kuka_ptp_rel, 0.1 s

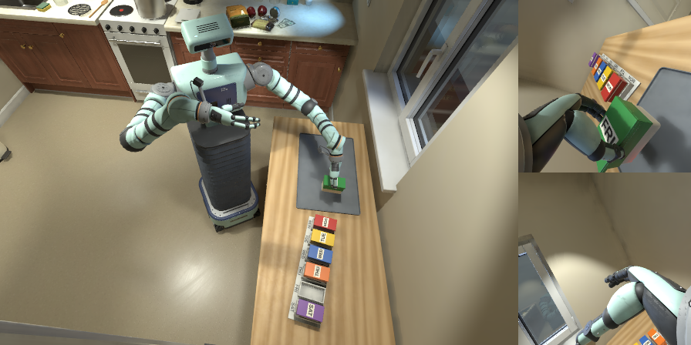R joints 91 52 -35 91 105 -54 97, 500 -8 695, -7 97 -24, 98 11 15, 81, tips 13 -10 103, 18 89 104, 3 90 105. L joints 33 50 -13 80 76 -74 -7, 575 399 160, 14 23 -96, -84 54 0, 51, tips 11 -6 104, 17 -70 105, 4 -70 105. Torso joints 350. Base. Camera 1059 -225 1279, -50 23 -83, 39 92 2

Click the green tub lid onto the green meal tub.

R: PTP_REL {A1 -0.01, A2 -0.03, A3 0.00, A4 -0.06, A5 0.02, A6 0.00, A7 -0.06}
L: PTP_REL {A1 0.04, A2 -0.03, A3 -0.02, A4 -0.07, A5 -0.01, A6 0.01, A7 -0.03}
L: GRIP(36.5)
L: SET_thumb({thumb_x 1.4, thumb_y -0.1, thumb_z 0.9})
SET_base({forward 0.5, left -0.2, turn_left -0.03})
